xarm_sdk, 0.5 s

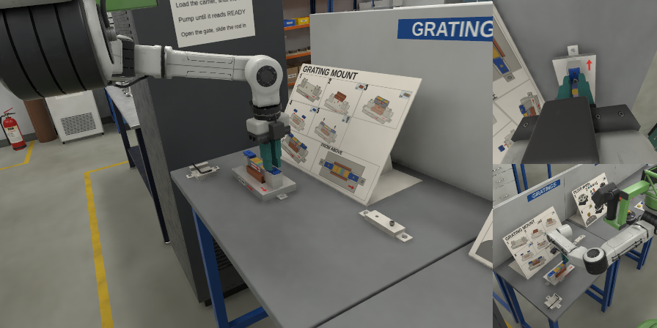R 671 300 83, 0 0 -100, -97 -23 0, 16. Base. Camera 425 -443 447, 21 88 -42, 95 -28 -11
arm.set_servo_cartesian([671.2, 300.0, 83.0, -179.8, 0.0, -76.6])
arm.set_gripper_position(143)
base.move(0.0, 0.0, 0.0)

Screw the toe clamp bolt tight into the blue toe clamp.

arm.set_servo_cartesian([670.8, 299.6, 83.1, -179.8, 0.0, -11.7])
base.move(0.0, -0.1, 0.0)
